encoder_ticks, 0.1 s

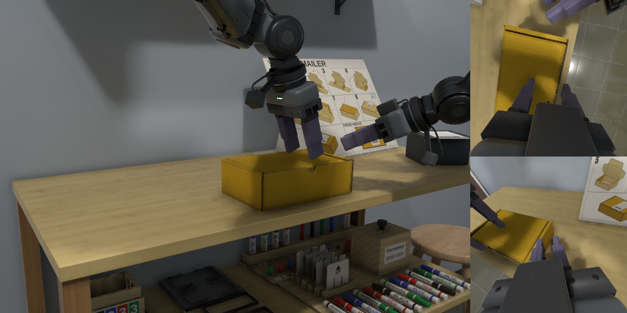R joints -7 41 -69 89 36 3 31, 312 -152 96, 79 43 -44, 49 -87 3, 20. L joints 9 19 -51 91 -51 -52 13, 292 -8 100, 2 -33 -94, -100 0 -2, 55. Torso joints 650. Base. Camera -326 535 254, 83 -53 -21, -54 -84 0
1963,2520,1258,3060,2462,2079,2397,20,2146,2260,1470,3083,1464,1459,2192,55,650,0,0,2048

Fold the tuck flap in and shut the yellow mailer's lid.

1945,2601,1238,3120,2515,2052,2334,30,2174,2253,1471,3105,1465,1404,2207,15,649,0,0,2048
